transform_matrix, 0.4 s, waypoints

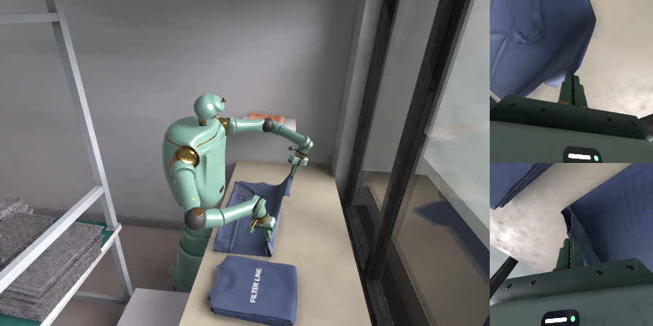R 480 -232 902, 26 17 -95, -96 19 -22, 2. L 512 277 979, -26 -13 -96, 74 61 -28, 2. Base. Camera 686 -1300 1877, -26 84 -47, 96 30 1
right matrix: -0.143 -0.956 0.255 0.480 -0.967 0.191 0.170 -0.232 -0.212 -0.222 -0.952 0.902; gripper: 0.002
left matrix: -0.624 0.738 -0.257 0.512 0.779 0.613 -0.130 0.277 0.062 -0.282 -0.958 0.979; gripper: 0.002
base: 0.000 0.000 0.000

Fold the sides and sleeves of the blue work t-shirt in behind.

right matrix: -0.131 -0.954 0.271 0.472 -0.969 0.181 0.167 -0.233 -0.208 -0.241 -0.948 0.903; gripper: 0.003
left matrix: -0.591 0.749 -0.299 0.503 0.802 0.585 -0.119 0.274 0.086 -0.311 -0.947 0.986
